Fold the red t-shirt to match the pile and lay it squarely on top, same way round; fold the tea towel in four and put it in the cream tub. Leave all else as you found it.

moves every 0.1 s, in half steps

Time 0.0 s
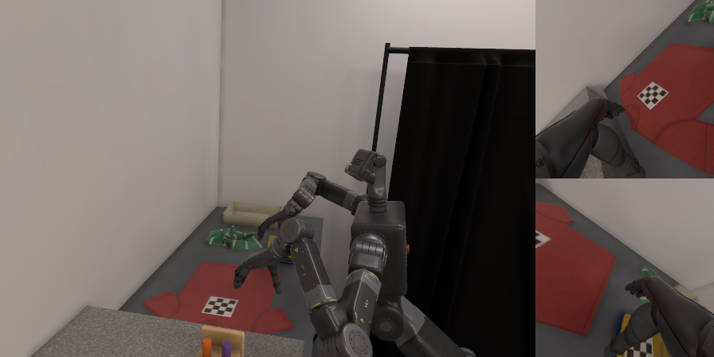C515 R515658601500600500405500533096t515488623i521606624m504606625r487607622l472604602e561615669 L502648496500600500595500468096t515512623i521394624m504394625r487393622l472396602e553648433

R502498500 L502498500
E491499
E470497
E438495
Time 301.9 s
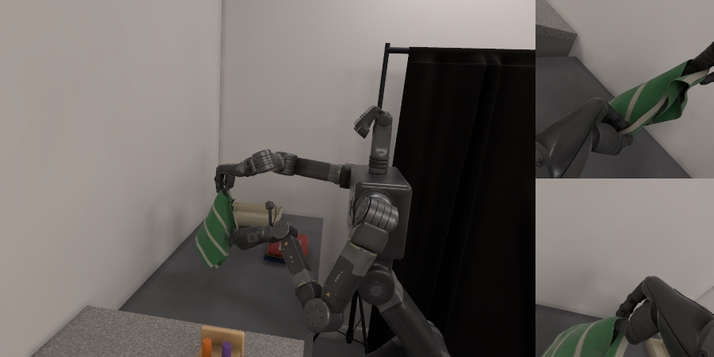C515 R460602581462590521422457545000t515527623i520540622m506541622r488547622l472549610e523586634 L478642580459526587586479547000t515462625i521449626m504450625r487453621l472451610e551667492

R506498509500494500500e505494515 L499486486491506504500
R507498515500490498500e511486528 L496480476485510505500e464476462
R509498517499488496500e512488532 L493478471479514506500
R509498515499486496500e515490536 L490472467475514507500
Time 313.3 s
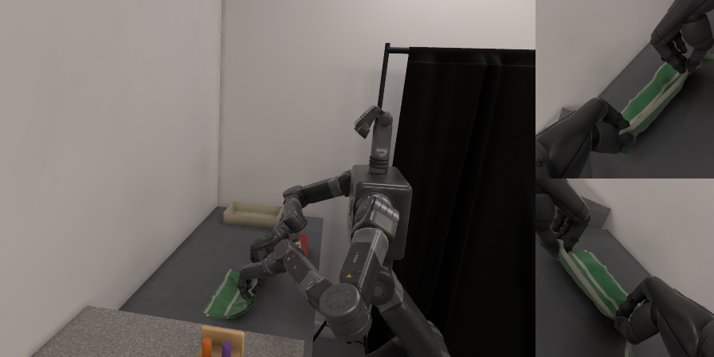C515 R501671566487599498402486487000t515528623i520540622m506541622r488547622l472549610e538628650 L497671521488599506589513455000t516460625i522447626m502453625r487453621l472451610e551624434

R533528492 L533528492
R531528492499500496500 L533528492498500498500
R531530494 L531528492498500498500e513494492
R531528494501500496500e505516493 L529528494497500496500
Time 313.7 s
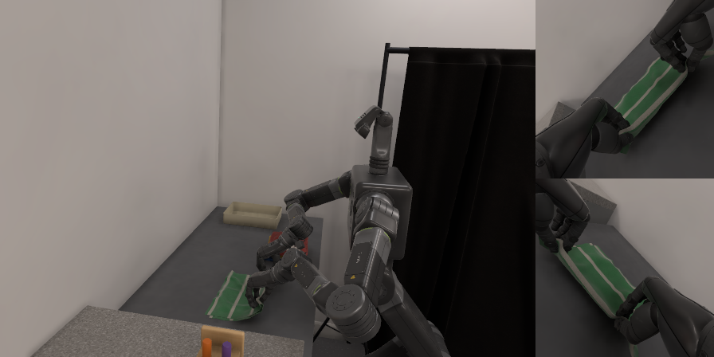C515 R508678564489599498401489487000t515528623i520540622m506541622r488547622l472549610e540633648 L503677520490599505589511455000t516460625i522447626m502453625r487453621l472451610e555623432

R531530492e504514489 L529530494
R525526493 L528528495499500496500
R522524496500500498500 L521522494
R516518499 L516516497498500498500
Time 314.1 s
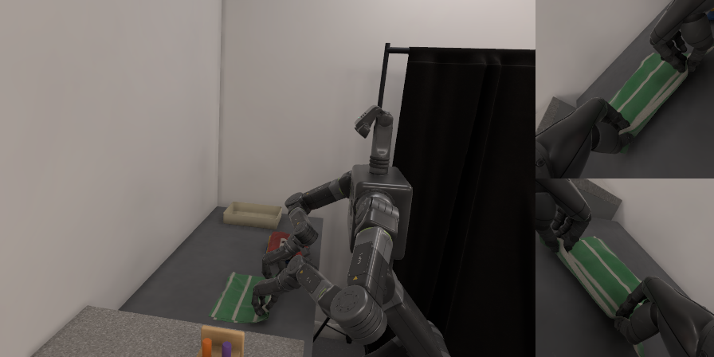C515 R513683563490600499401490487000t515528623i520540622m506541622r488547622l472549610e542636647 L508683518492600504589509455000t516460625i522447626m502453625r487453621l472451610e557623431

R512512500500500498500 L514512499
R506506501
hold
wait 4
R498498500 L498500502
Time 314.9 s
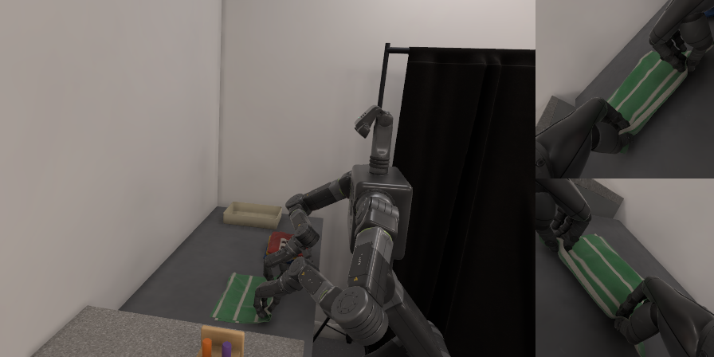C515 R514684563491600499401491487000t515528623i520540622m506541622r488547622l472549610e542637646 L509684518492600503589509455000t516460625i522447626m502453625r487453621l472451610e558624431

hold
hold
R500500502
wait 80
R502498502500500498500t503525491i498491495m499498499r499502500l500502500 L502498502500500498500t503465482i497522490m503507495r500498501l499498500
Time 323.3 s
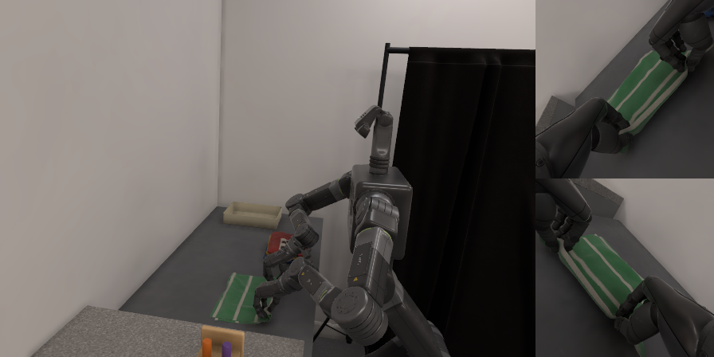C515 R514684562491600499401491487000t515528623i520540622m506541622r488547622l472549610e542637646 L509684518492600503589509455000t516460625i522447626m502453625r487453621l472451610e558624431

R504498501499500496500t502514497i500509503m499509502r499507500l498510501 L506498501499500496500t501485493i499506497m501496499r499488502l497490501
R506498501501500494500t500496501i501528505m499527504r499524501l498522501 L506498501497500496500t499512500i499486500m500483501r499480501l498479501
R506498501t500488501i501531503m499531504r499526500l500523500 L506498501497500496500t498524500i499479500m500475500r499472501l500476500
R506498499501500496500t499483502i500524500m499522501r500520500 L506496501497500494500t498527500i499479499m501477500r501481499l502482499
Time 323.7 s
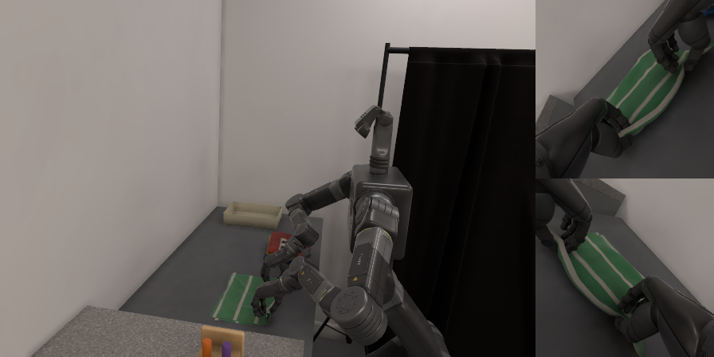C515 R515684562494600499401494487022t515527624i521563626m505564626r486567623l470568611e542637646 L511684518495600502589506455017t516469625i521436626m503437626r486434623l470432611e557624431

R506498499499500496500t500491501i500513499m499513499r501509499l501508499 L506496501t499515500i500487499l502490499
R506498501499500494500m500505499r501504499l501506499 L506498501497500496500t500504500m500495500l502495499
R506498501 L506500501497500494500i500499500
R506498501501500496500 L506498501
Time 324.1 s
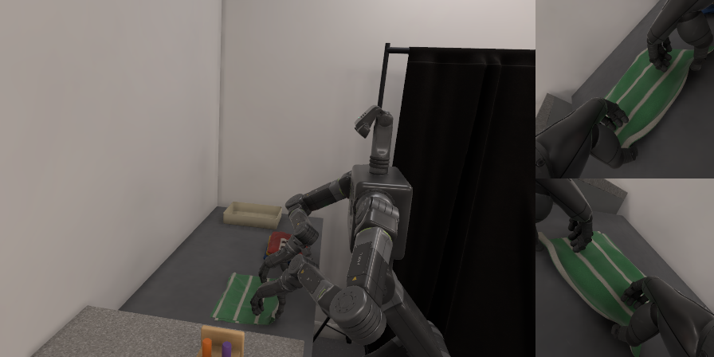C515 R516684562497600499401497487043t515517625i521576625m504576625r487576621l472578609e542637646 L512684518498600501589502455045t515483625i521424625m504423625r488424622l473422609e557624431

R508498499501500494500 L506498501497500496500
R506498499 L506498501497500496500
R506498501501500496500 L506496501499500494500
R506498501501500496500 L506496501499500494500
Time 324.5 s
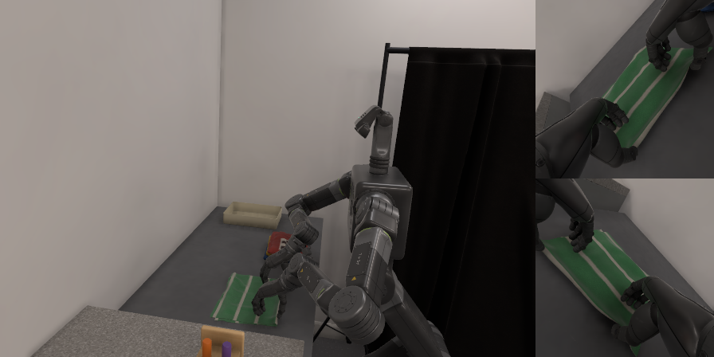C515 R518684562501600500401501487043t515517625i521576625m504576625r487577621l472579609e542637645 L513684518501600499589499455044t515483625i521424626m504423625r488424622l473421609e556624431

R506496501499500496500 L506498501497500496500
R504498501499500496500 L504498501
hold
hold
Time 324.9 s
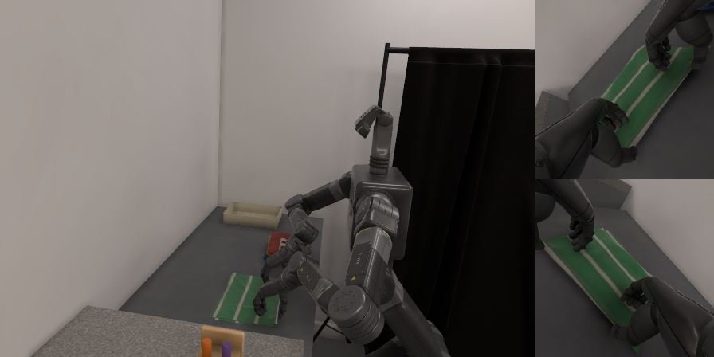C515 R519684562504600500401504487043t515518625i521576625m504576625r487577621l472579609e542637645 L514684517503600498589497455044t515483625i521424626m504423625r488424622l473421609e556624431

hold
R493482505500500502500t500496500i500504500m500505500r500505500l500504500 L498488502500504500500t500501500i500498500m500499500r500498500l500499500
R486462511500502502500t500490500i500510500m500510500r500510500l500509500e487478507 L496474501500508500500
R477442521499504504500t500485500i500515500m500515500r500515500l500514498e484466513 L492458501500512500500
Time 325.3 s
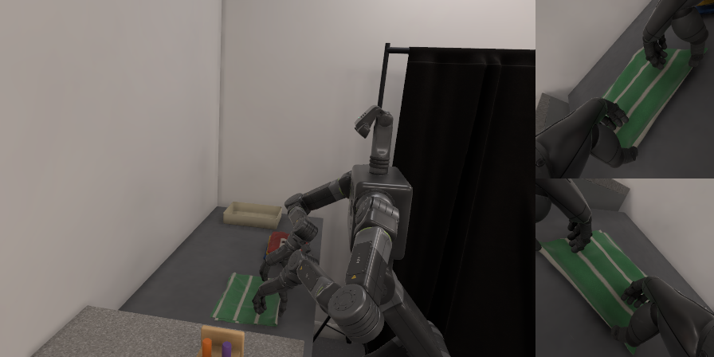C515 R517680562503600500401503488052t515514625i521580626m504581625r487581621l472583609e540635645 L514681517503600498588497453046t515484625i521423626m504423625r488422622l473421609e556622431

R473434528499504504500t500483500i500517500m500517500r500515500l500515496e486462521 L492454501500514500500
R470440534501504504500t500482499i499514500m500517500r500516500l500514495 L492462501500516500500
R471452538500504502500t500485498i500514499m500515500r500512500l500511495 L494476501500516498500
R470460544500506502500 L496486501498518498500
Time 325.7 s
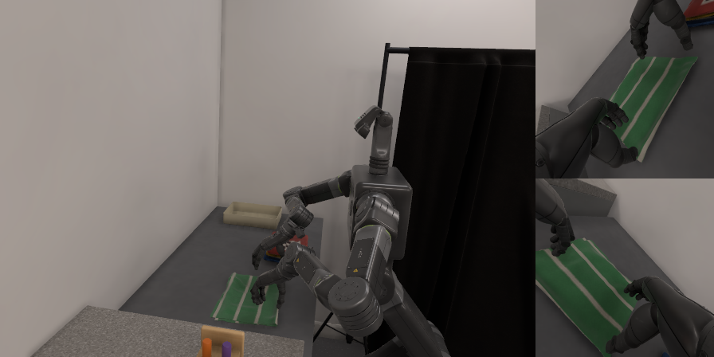C515 R511669569500600500400500491094t515492624i521601625m504602626r487601622l472602604e539628650 L512674517503600498582496443046t515484625i521422626m504422625r488422622l473420609e555617429

R469466553500506502500i500505499r500506500 L498490500498518500500
R469468561500506502500 L498492500500518500500
R470470567 L498494500500518498500
R473472572498504500500e533466557 L498494500500518498500
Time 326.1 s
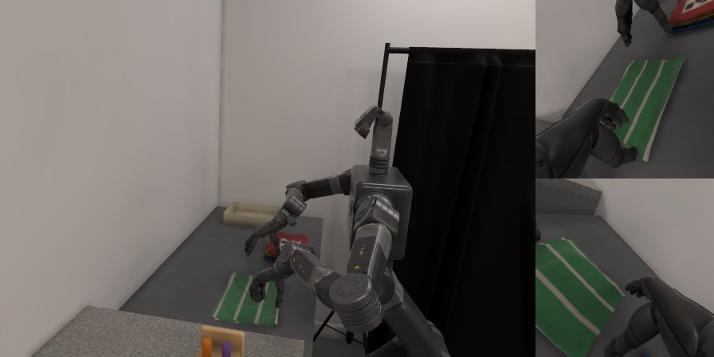C515 R504662580499600500400499495096t515488623i521606624m504606626r487607622l472604602e542623660 L512673517503600497574495433046t515484625i521422626m504422625r488422622l473420609e555614428

R474474576498506500500e537466558 L498496500498518500500
R473476582500506502500e543468555 L498494500498518500500
R473480584500506502500e547472554 L500496500500518498500
R476480588500506502500 L500496500500518498500
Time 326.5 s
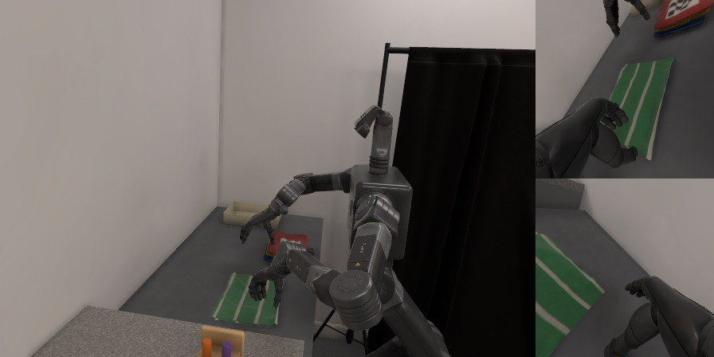C515 R498657597498600500400498499096t515488623i521606624m504606626r487607622l472604602e551616672 L511672517503600496565494424046t515484625i521422626m504422625r488422622l473420609e554612428

R478482590500506502500 L500496500500518500500
R479484592500506502500 L498496500498518500500
R480488589 L500498498498518498500
R482490589500504500500 L500498500500518498500
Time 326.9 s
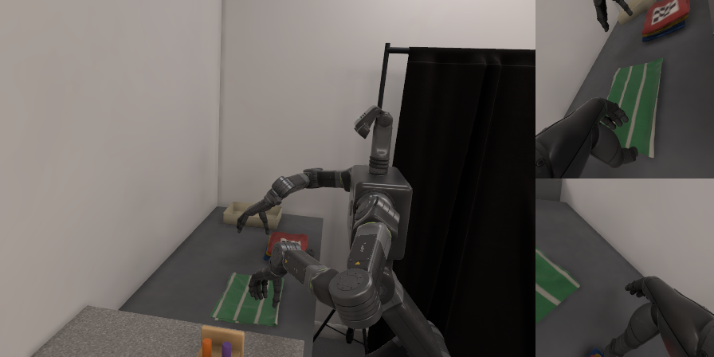C515 R493654615497600500400497502096t515488623i521606624m504606626r487607622l472604602e562611682 L511672516503600494554493416046t515484625i521422626m504422625r488422622l473420609e554611428

R484490586500506502500 L498496500500518500500
R487494584500506502500e550478527 L500498498500518500500
R491496581500506500500e545478522 L500498500500516500500
R491498583e544480520 L500498498498514500500
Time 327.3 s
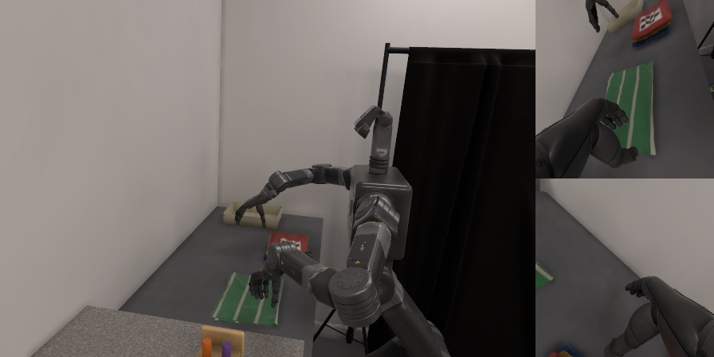C515 R490653632497600500400497506096t515488623i521606624m504606626r487607622l472604602e572607687 L511671516503600494543493410046t515484625i521422626m504422625r488422622l473420609e553611428

R491500583500504500500 L500498500498514498500
R493502581500504500500 L502500500498514498500
R495500580500504500500 L502500498500514500500
R495500584500504498500 L500500498500512500500
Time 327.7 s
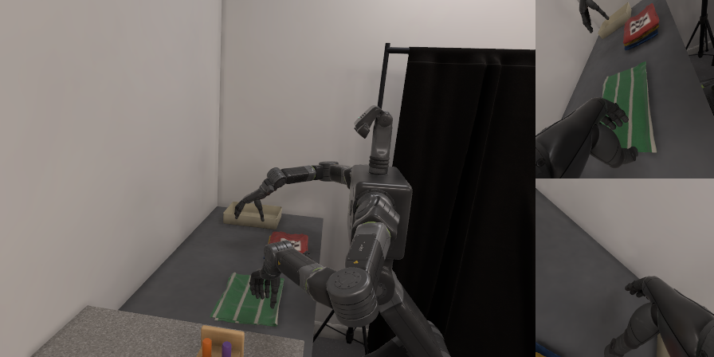C515 R488653650497600500400497509096t515488623i521606624m504606626r487607622l472604602e580604690 L511672516502600492533492406046t515484625i521422626m504422625r488422622l473420609e552611429

R497500584 L500498498498512500500
R497502584500504500500 L500500500498514500500
R498502586500504500500 L500500500500514500500
R497504584500504498500 L500500498500512498500
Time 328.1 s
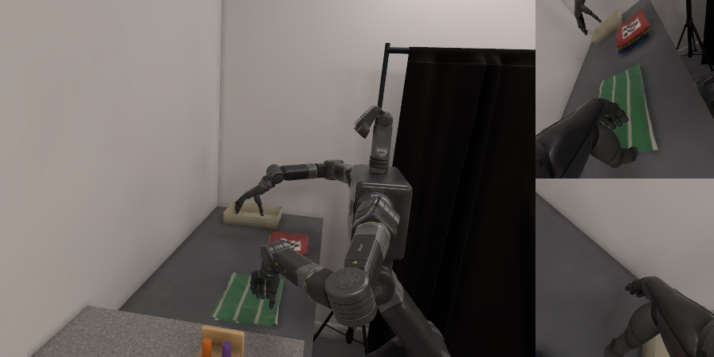C515 R487654665498600500401498511096t515488623i521606624m504606626r487607622l472604602e586603692 L511672516502600492525491404046t515484625i521422626m504422625r488422622l473420609e551612429

R500504586 L499500496498512498500
R501504581500504500500 L500500498498514500500
R501504581502504500500 L502500500500514500500
R501504579502504500500 L500500498500512500500
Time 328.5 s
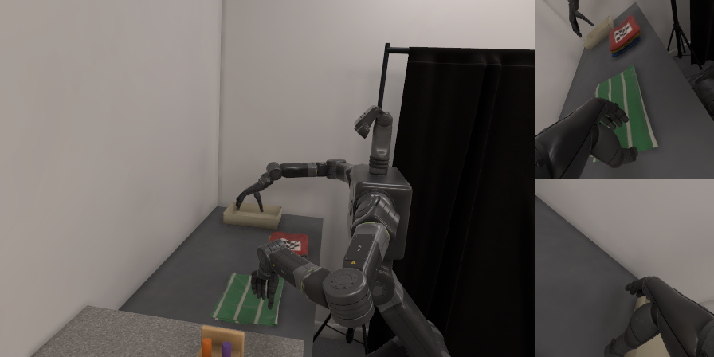C515 R486655685499600500401499514096t515488623i521606624m504606626r487607622l472604602e589602693 L511672515501600491515491402046t515484625i521422626m504422625r488422622l473420609e550612430

R503506579500504498500e498496500 L500500498498512498500
R502506577e500492500 L500500500498512500500
R502506577500504500500 L500500500500514500500
R505514579 L502502498500514500500
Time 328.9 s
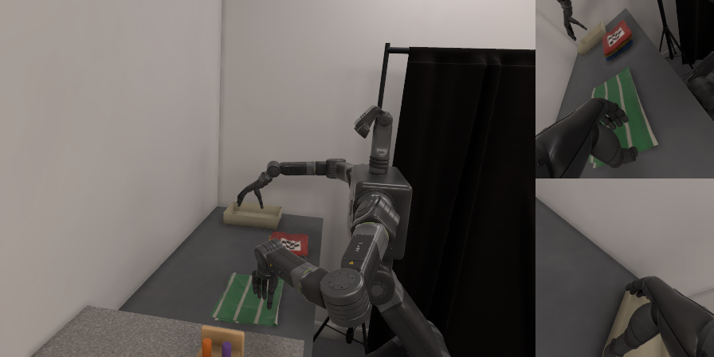C515 R486657699500600499401500515096t515488623i521606624m504606626r487607622l472604602e588601693 L511672515500599490507490401046t515484625i521422626m504422625r488422622l473420609e549613431

R507522580 L502502498500516500500
R509534580502500500500 L504502497500516500500
R507544570 L502502500500514500500
R505556550 L502504500500514500500
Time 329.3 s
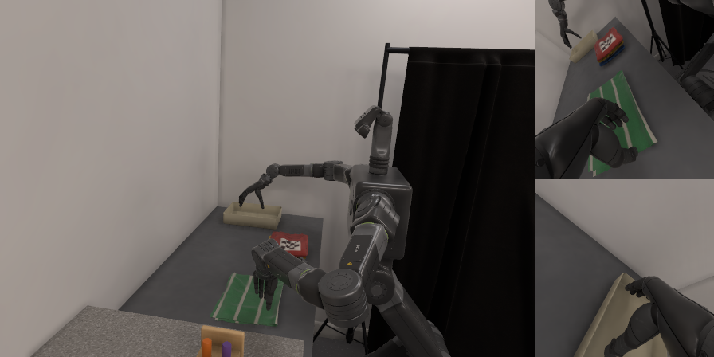C515 R488664718500600499401500516096t515488623i521606624m504606626r487607622l472604602e585604691 L511673515499599490495490401046t515484625i521422626m504422625r488422622l473420609e548614431

R503558528 L502504498500512498500
R502558512 L502504498500508498500
R500554502 L500502498500506500500
R502546500
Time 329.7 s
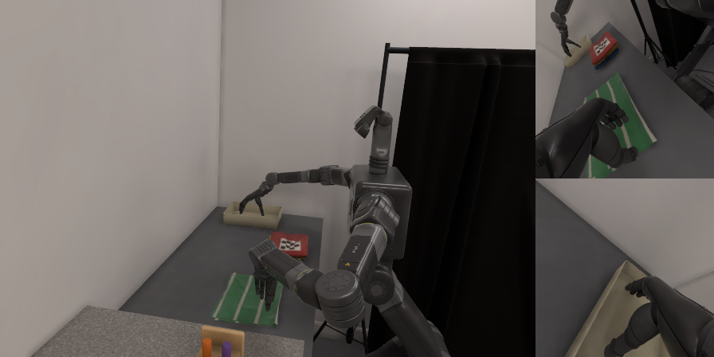C515 R488676722500600500401500517096t515488623i521606624m504606626r487607622l472604602e581610690 L511674515499599490488490401046t515484625i521422626m504422625r488422622l473420609e547615432

R500534498 L500500498
R500518500
hold
hold
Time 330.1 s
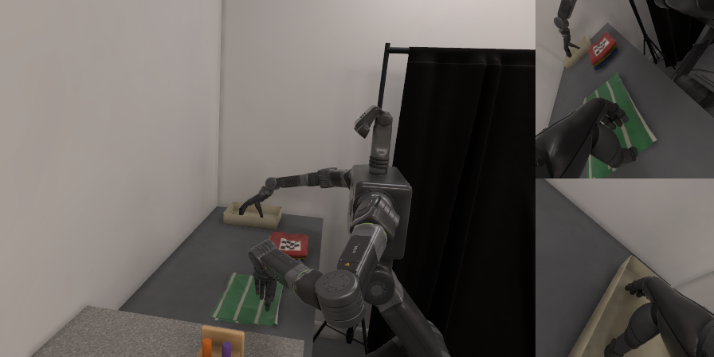C515 R488681722500600500401500517096t515488623i521606624m504606626r487607622l472604602e580612689 L511674515499599490487490401046t515484625i521422626m504422625r488422622l473420609e547615432

hold
L502500500500502500500
R502496498
R501496496
R501496496
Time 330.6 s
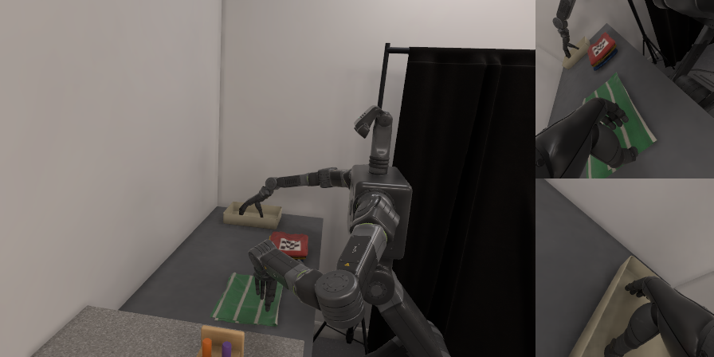C515 R488681722500600500401500517096t515488623i521606624m504606626r487607622l472604602e580612689 L511674515499599489487489401046t515484625i521422626m504422625r488422622l473420609e547615432

hold
hold
R500500498
R500502498
R500506498
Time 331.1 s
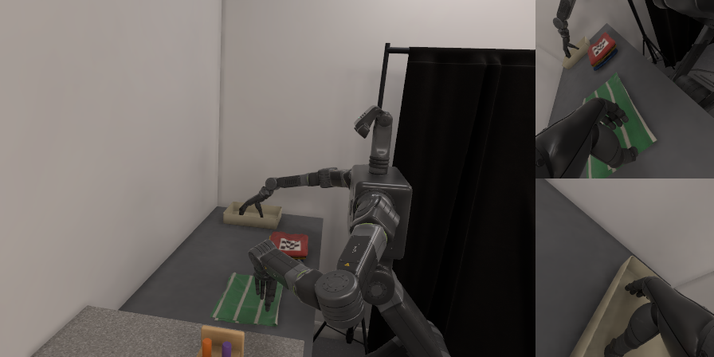C515 R488682721500600500401500517096t515488623i521606624m504606626r487607622l472604602e580612689 L511674515499599490487489401046t515484625i521422626m504422625r488422622l473420609e547615432

R502510498
R502512498
R500510500
R500510500
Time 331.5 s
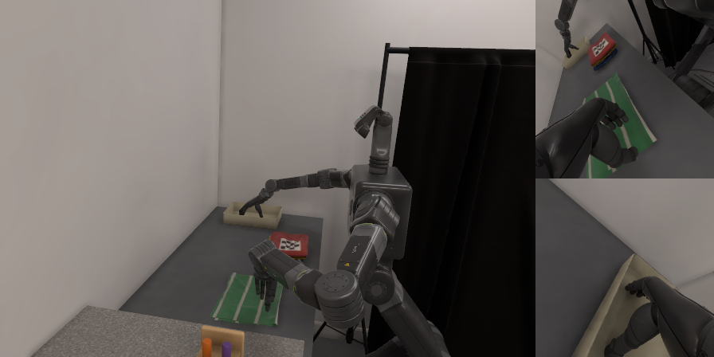C515 R488684721500600500401500517096t515488623i521606624m504606626r487607622l472604602e579613688 L511674515499599490487489401046t515484625i521422626m504422625r488422622l473420609e547615432

R502510498
R502508498
R500506498
R500506498
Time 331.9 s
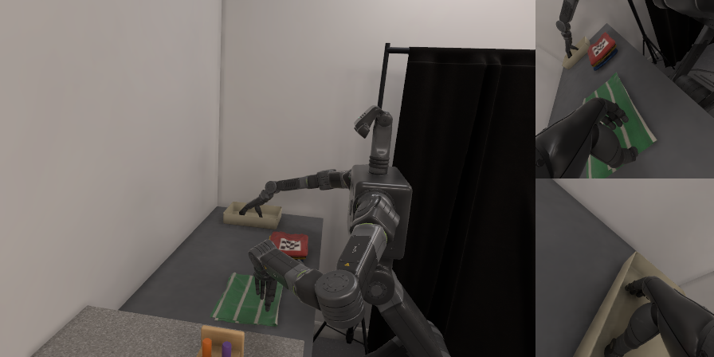C515 R488686721500600500401500517096t515488623i521606624m504606626r487607622l472604602e579614688 L511674515499599490487489401046t515484625i521422626m504422625r488422622l473420609e547615432

hold
L500498498
hold
Rm500501500
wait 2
R495504497
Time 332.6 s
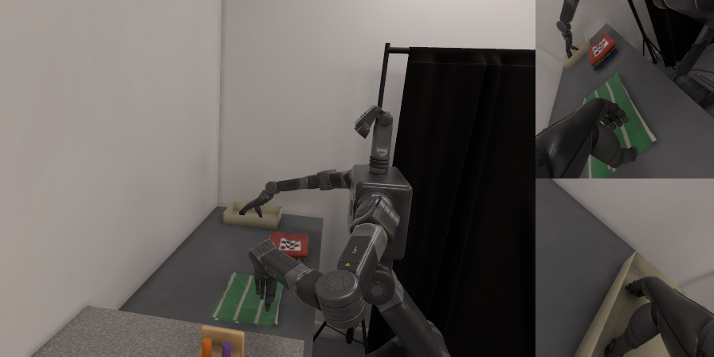C515 R488686721499600500401499517096t515488623i521606624m504606625r487607622l472604602e579615688 L511674515499599490487489401046t515484625i521422626m504422625r488422622l473420609e547615432

R488504492
R481504487
R474504482
R474504479m501504500
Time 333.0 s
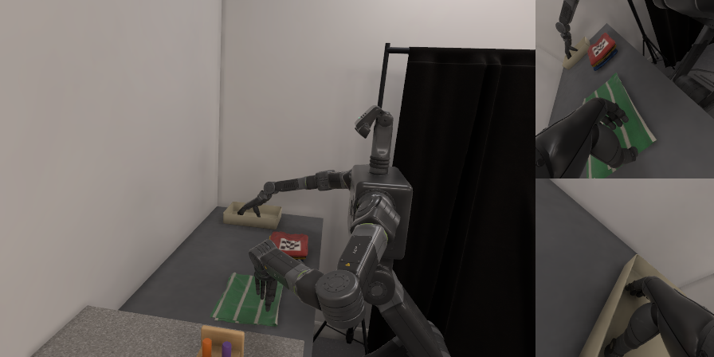C515 R486686720499600500401499517096t515488623i521606624m503604625r487607622l472604602e576615687 L511674515499599490487489401046t515484625i521422626m504422625r488422622l473420609e547615432

R475504476
R479504475m502504500
R481504473m502504500e483496495
R483504473
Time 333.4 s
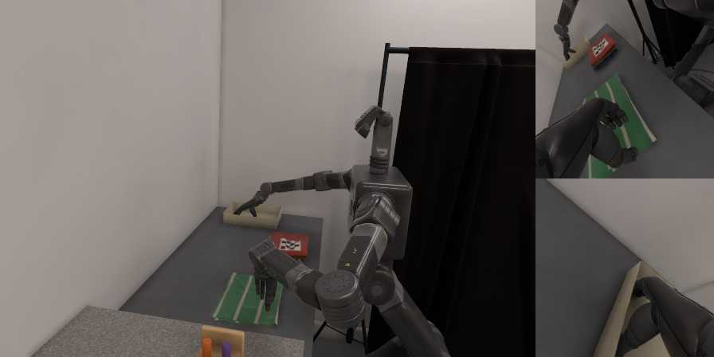C515 R481687717499600501402499517096t515488623i521606624m503607625r487607622l472604602e574615686 L511674515499599490487489401046t515484625i521422626m504422625r488422622l473420609e547615432

R482502469
R484502468m502502500
R484502466
R486502468i501500500m502501500
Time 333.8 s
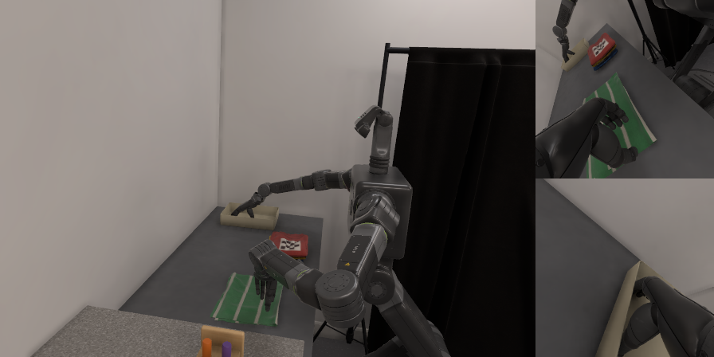C515 R478687712499600500402499518096t515488623i521606624m504608625r487607622l472604602e572615685 L511674515499599489487489401046t515484625i521422626m504422625r488422622l473420609e547615432

R485502466
R487502466m501499500
R489502465
R492502467m501498500
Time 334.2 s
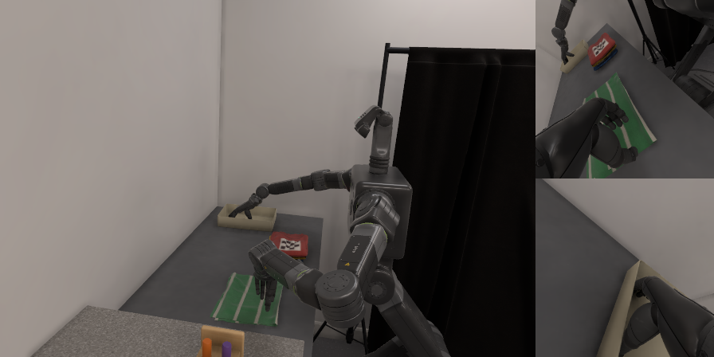C515 R475687706499600500402499517096t515488623i521605624m505609625r487607622l472604602e571615685 L511674515499599490487489401046t515484625i521422626m504422625r488422622l473420609e547615432

R493502471i501501500
R496502476m500497501
R496502480m500497501
Rm500497501
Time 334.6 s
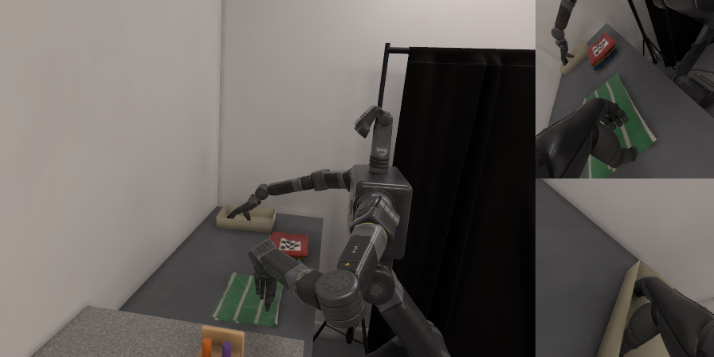C515 R474687701499600500402499517096t515488623i521606624m504608625r487607622l472604602e571614685 L511674515499599490487489401046t515484625i521422626m504422625r488422622l473420609e547615432

Rm500496501
hold
Rt501500500
Rm500496501
hold
Rt501500499m500495501
hold
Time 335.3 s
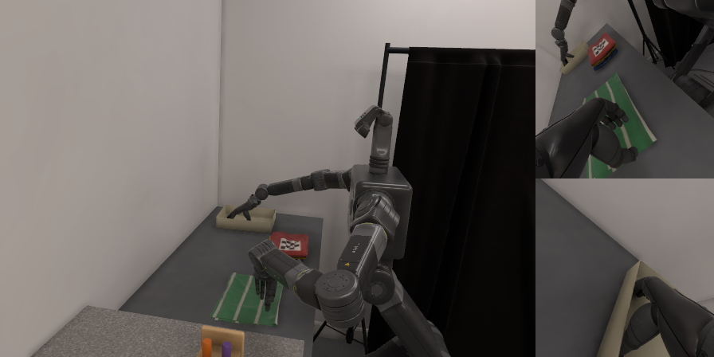C515 R474687701499600500402499517096t516488623i521605624m504608625r487607622l472604602e571615685 L511674515499599490487489401046t515484625i521422626m504422625r488422622l473420609e547615432

hold
Rt499500501
Rt499499501m501495501
Ri501502499m501494501
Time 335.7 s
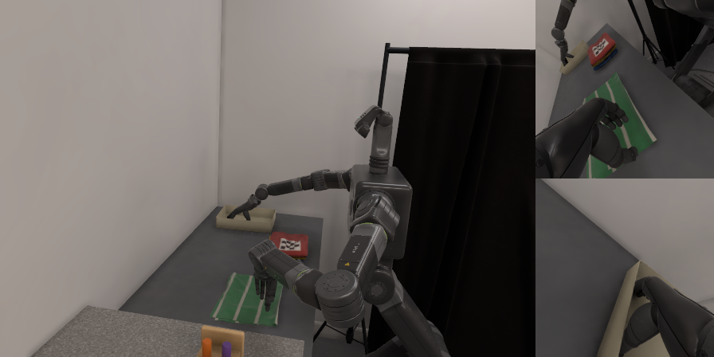C515 R474687701499600500401499517096t515487623i521605624m504607625r487607622l472604602e571615685 L511674515499599490487489401046t515484625i521422626m504422625r488422622l473420609e547615432

hold
Rm500494501
R500498490
R497496486t501501500
R493494483i501505498
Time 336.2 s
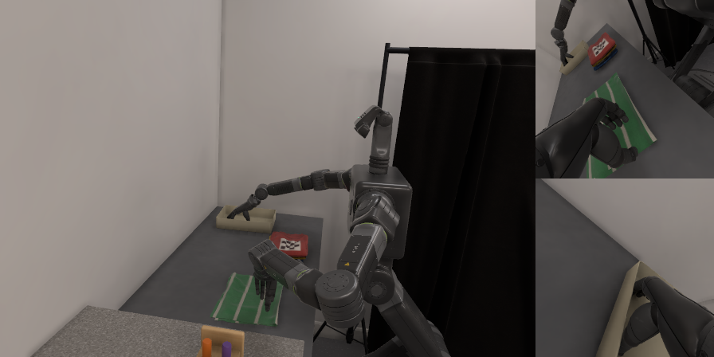C515 R474686700499600500401499517096t515488623i521603625m504605625r487607622l472604602e571614685 L511674515499599489487489401046t515484625i521422626m504422625r488422622l473420609e547615432

R488492482m500497501
R486492478t500499500i500506498m500499501
R486494478i500506498m500503500
R488496478i500505498m500504499
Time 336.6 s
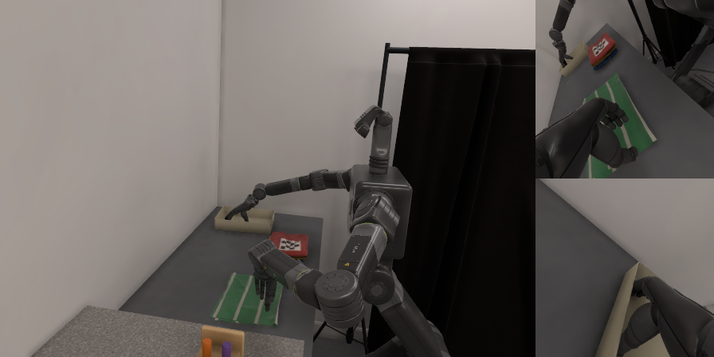C515 R471686696500600500401500517096t515487623i521607624m504603626r487607622l472604602e569614684 L511674515499599490487489401046t515484625i521422626m504422625r488422622l473420609e547615432

R488498478
R487498476t500501500m500502499
R487498476i500501500e487496496
R487498476e487494496
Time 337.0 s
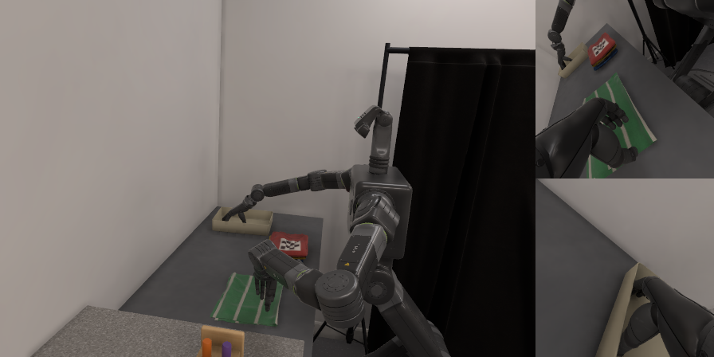C515 R468686691500600500401500517096t515488623i521608623m504606625r487607622l472604602e567614683 L511674515499599490487489401046t515484625i521422626m504422625r488422622l473420609e547615432

R485496476
R487496476i500499500
R490496479
R493498483
